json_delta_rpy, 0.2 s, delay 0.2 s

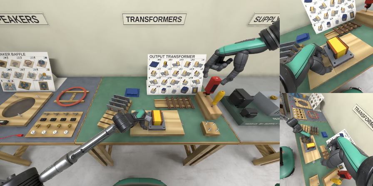R 397 -262 370, -13 12 -98, 71 71 0, 25, tips 15 19 124, 15 75 125, 6 43 74, -10 40 66, -21 39 60. L 404 -38 48, -5 -42 -90, -99 12 0, 26, tips 16 -18 125, 15 -75 126, 6 -43 74, -10 -40 66, -22 -39 60. Base. Head 0 42. Camera 100 0 584, 72 0 -70, 0 -100 0

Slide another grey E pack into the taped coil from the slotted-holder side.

{"right": {"position": {"x": 10.6, "y": 3.2, "z": -19.1}, "rotation": {"roll": -0.6, "pitch": -0.8, "yaw": 2.8}, "grip": 0.19, "thumb": {"thumb_x": 0.0, "thumb_y": 1.0, "thumb_z": 0.0}, "index": {"index_x": 0.0, "index_y": -1.0, "index_z": 0.0}}, "left": {"position": {"x": 0.4, "y": 5.4, "z": 7.7}}}
